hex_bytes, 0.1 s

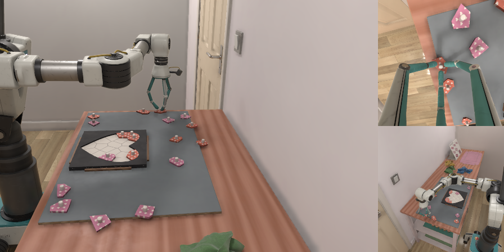R -112 504 1292, -1 100 0, -57 0 -82, 21, tips 0 -18 199, 14 8 198, -14 8 198. Base. Camera 535, 2 42 91, 100 -4 0

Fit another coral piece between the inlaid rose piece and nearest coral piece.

800800800800800800E78800800800800800800800800800800800800
